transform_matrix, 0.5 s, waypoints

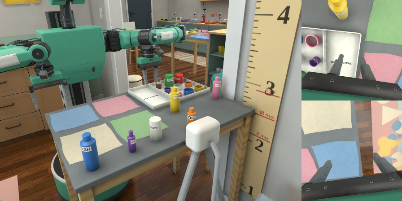R 450 -219 131, 0 0 -100, 0 -100 0, 110. L 503 238 132, 8 -1 -100, -10 -100 0, 44. Base. Camera 1374 -317 489, -77 49 -41, 55 83 -5
right matrix: 1.000 0.000 -0.002 0.450 0.000 -1.000 -0.001 -0.219 -0.002 0.001 -1.000 0.131; gripper: 0.110
left matrix: 0.992 -0.097 0.084 0.503 -0.096 -0.995 -0.011 0.238 0.084 0.002 -0.996 0.132; gripper: 0.044
base: 0.000 0.000 0.000

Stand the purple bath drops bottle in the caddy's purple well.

right matrix: 1.000 -0.001 -0.001 0.450 -0.001 -1.000 0.000 -0.220 -0.001 0.000 -1.000 0.131
left matrix: 0.968 -0.183 0.173 0.650 -0.179 -0.983 -0.040 0.095 0.178 0.007 -0.984 0.134; gripper: 0.047
